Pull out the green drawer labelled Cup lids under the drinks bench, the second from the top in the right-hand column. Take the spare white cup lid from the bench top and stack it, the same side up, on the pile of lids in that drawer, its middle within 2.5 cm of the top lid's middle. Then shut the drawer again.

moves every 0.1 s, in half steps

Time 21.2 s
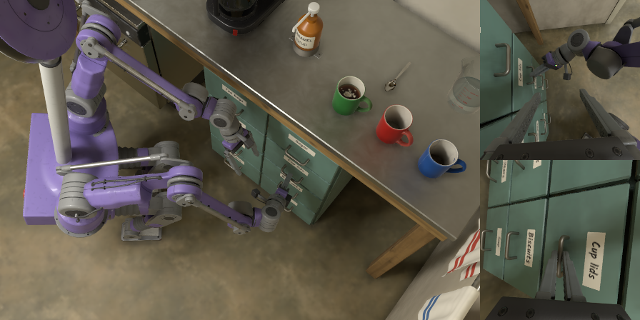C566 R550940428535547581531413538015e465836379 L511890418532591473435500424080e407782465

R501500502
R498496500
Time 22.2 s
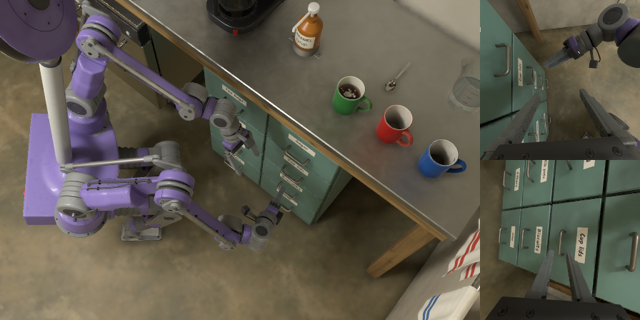C566 R540928407535547581531413538026e459822370 L511890418532591473435500424080e407782465

R479472453
R485482469
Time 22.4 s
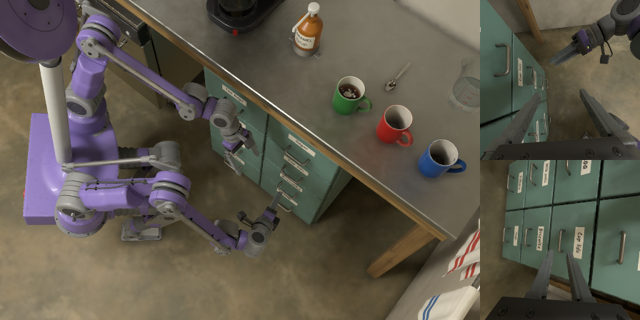C566 R538924402535547581531413538026e457819368 L511890418532591473435500424080e407782465

R493490486
hold
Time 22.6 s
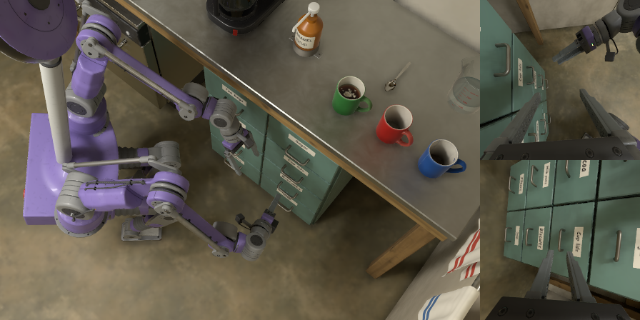C566 R537923400535547581531413538026e456818367 L511890418532591473435500424080e407782465

R500500500
hold
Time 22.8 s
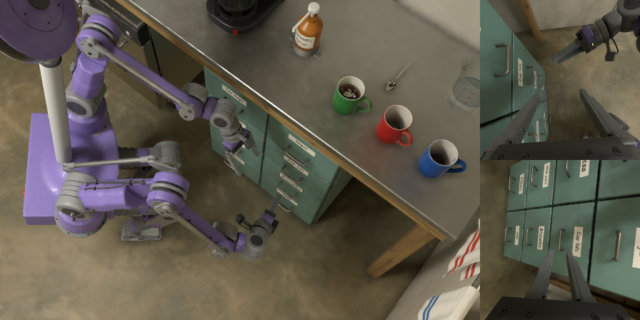C566 R537923400535547581531413538026e456818367 L511890418532591473435500424080e407782465

hold
hold
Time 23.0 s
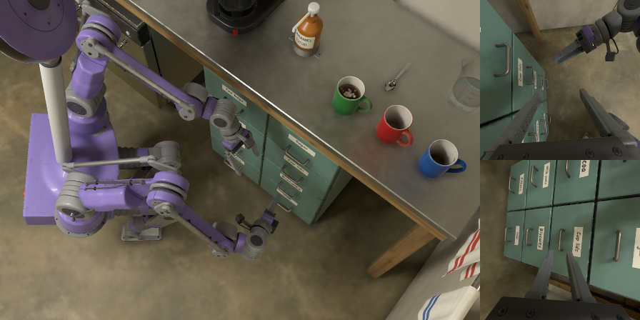C566 R537923400535547581531413538026e456818367 L511890418532591473435500424080e407782465

hold
hold
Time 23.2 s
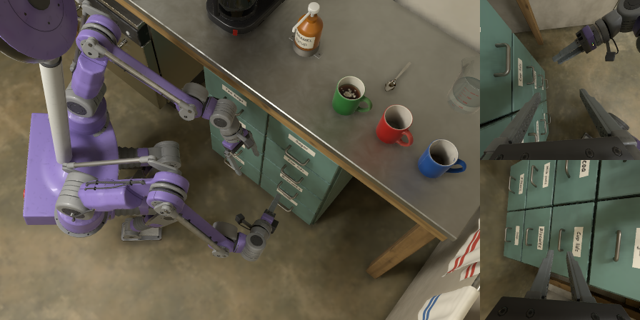C566 R537923400535547581531413538026e456818367 L511890418532591473435500424080e407782465

hold
